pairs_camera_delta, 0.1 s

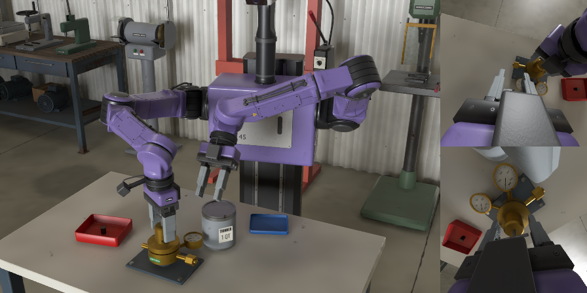R -141 205 1286, 2 92 40, 53 33 -78, 62. L -27 116 1275, -25 94 -23, -91 -15 38, 38. Base. Camera 1607, -2 -92 -39

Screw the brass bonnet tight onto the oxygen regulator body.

R: position x=+0 y=+0 z=+0 rotation rx=-0.7 ry=-35.8 rz=-15.4 | L: position x=+0 y=+0 z=+0 | base forward=+0 left=+0 turn_left=+0.0
